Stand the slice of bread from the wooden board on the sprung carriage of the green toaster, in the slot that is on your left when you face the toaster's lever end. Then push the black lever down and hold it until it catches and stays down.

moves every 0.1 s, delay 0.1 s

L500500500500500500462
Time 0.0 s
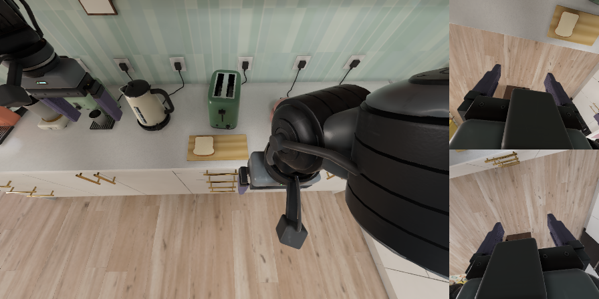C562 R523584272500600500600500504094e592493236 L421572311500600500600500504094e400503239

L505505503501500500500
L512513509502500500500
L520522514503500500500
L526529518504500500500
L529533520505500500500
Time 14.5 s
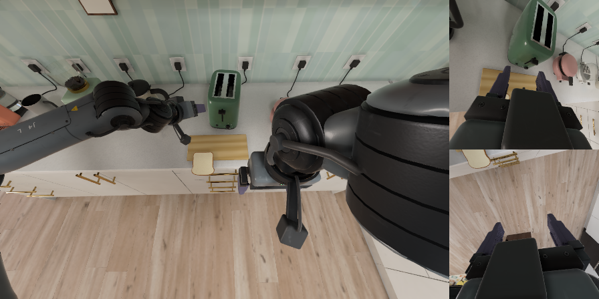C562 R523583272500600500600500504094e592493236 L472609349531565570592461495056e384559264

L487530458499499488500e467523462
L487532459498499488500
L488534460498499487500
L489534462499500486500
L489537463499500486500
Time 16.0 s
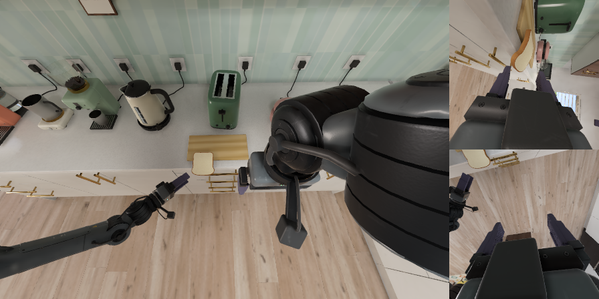C562 R523584272500600500600500504094e592493236 L459665302568520571523403505056e367599228

L505513508499498487500
L509509514499499492500
L514506518
L515502520e512508516
L515502518500500500500e512507516
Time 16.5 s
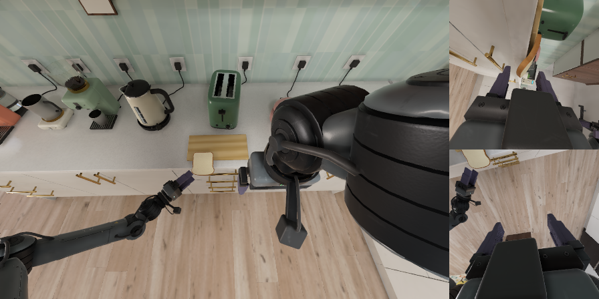C562 R523584272500600500600500504094e592493236 L464671310569509572506400506056e374608234

L509501512
L503500504
hold
hold
L501497500500500500460
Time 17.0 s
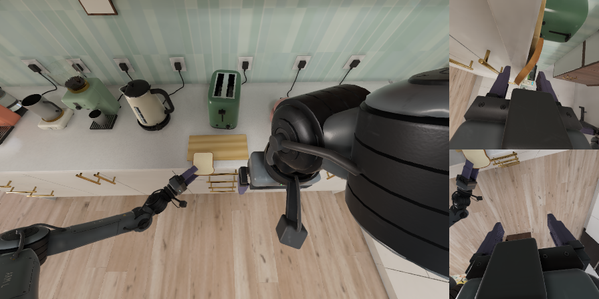C562 R523584272500600500600500504094e592493236 L467671314569509572506400506056e376609236

L501494500501500500460
L500495500501500500460
L500498500500500500461
hold
hold
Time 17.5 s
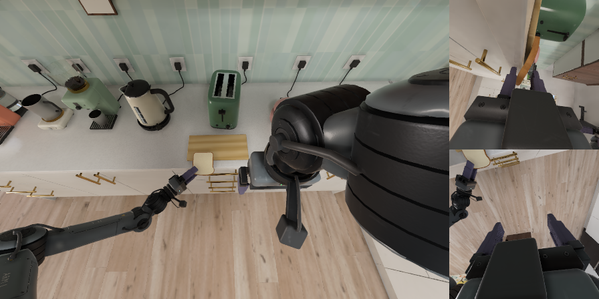C562 R523584272500600500600500504094e592493236 L467669314569509572506400506025e375609236

hold
hold
hold
hold
L500500500500500500497
L500500500500500500496
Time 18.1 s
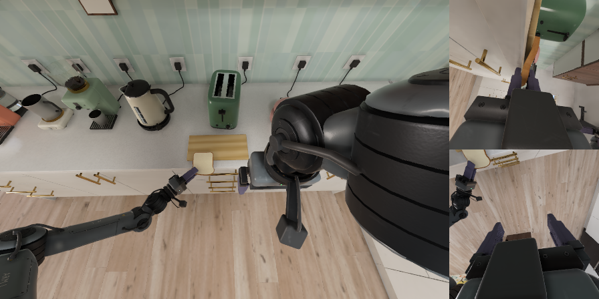C562 R523584272500600500600500504094e592493236 L467669314569509572506400506012e375609236

hold
L500500500500500500497
hold
L500500500500500500497
hold
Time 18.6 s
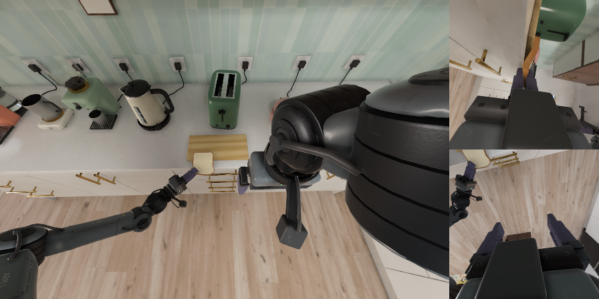C562 R523584272500600500600500504094e592493236 L467669314569509572506400506004e375609236

L500500500500500500504
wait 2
L500493501501501508500
L500486502501501516500
L500483504501501518500
L502483504501502518500
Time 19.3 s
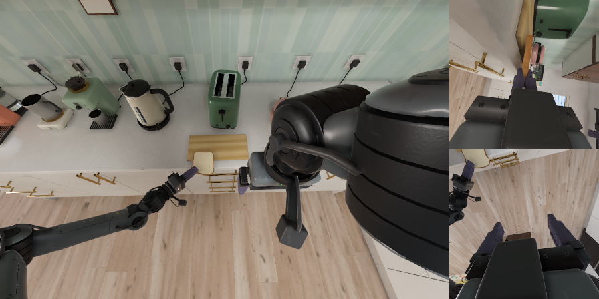C562 R523584272500600500600500504094e592493236 L467664315567521571525403505006e371601236

L502482506501502518500
L502481509502502518500
L502481511502502518500e498480509
L502480512501502518500e499478511
L499476513501501516500e498478508
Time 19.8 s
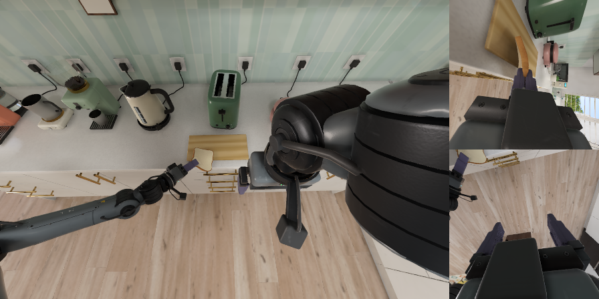C562 R523584272500600500600500504094e592493236 L468654320559541570557418501006e368589239

L496470513501501513500
L493462514500501512500
L491455516500501512500
L492453519501501512500
L494453521501501513500e506469515
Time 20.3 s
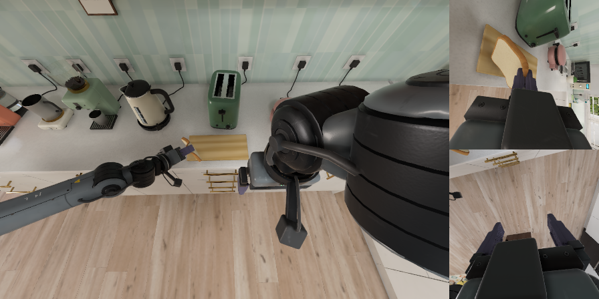C562 R523584272500600500600500504094e592493236 L465635327549552569574432499006e367578241

L497454524500501514500e512466523
L499456527500501514500
L503459530501501515500
L507462533501501516500
L511465537501501515500e537468535
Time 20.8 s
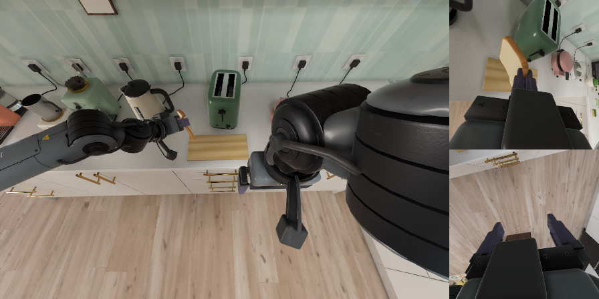C562 R523583272500600500600500504094e592493236 L464608344533564569591458496006e377558257

L514469540501501515500e543467534
L517476542501501516500
L520481543501501515500
L522486544501501514500
L523491545501501514500
